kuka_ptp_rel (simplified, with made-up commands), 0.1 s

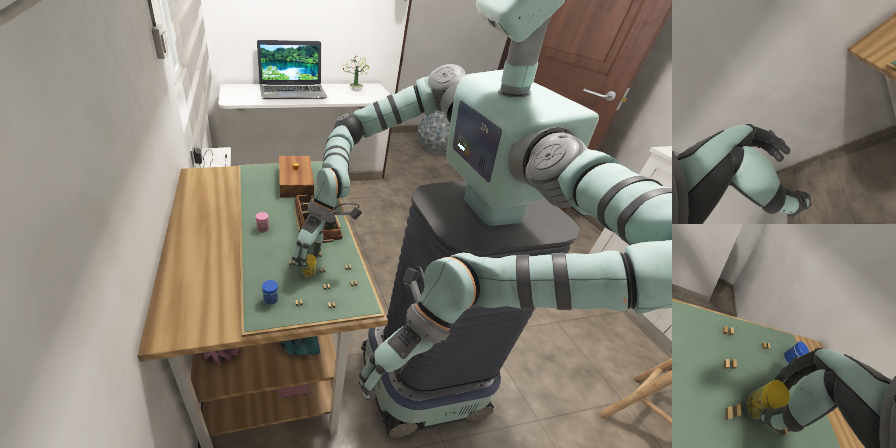R joints 65 26 -68 91 58 -69 60, 502 49 59, 1 0 -100, 77 64 1, 33, tips 13 15 105, 20 61 106, 5 60 106. L joints 46 102 -60 121 65 -61 99, 442 438 146, 0 -1 -100, -90 -43 0, 50, tips 12 -8 104, 20 -70 105, 5 -70 105. Torso joints 250. Base. Camera 617 729 695, -20 -77 -60, -98 21 6

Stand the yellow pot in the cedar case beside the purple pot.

R: GRIP(18.4)
R: SET_thumb({thumb_x 0.0, thumb_y 3.7, thumb_z -0.8})
R: SET_index({index_x 0.1, index_y 1.4, index_z -0.8})
R: SET_middle({middle_x 0.0, middle_y -1.6, middle_z -0.4})
L: GRIP(50.8)
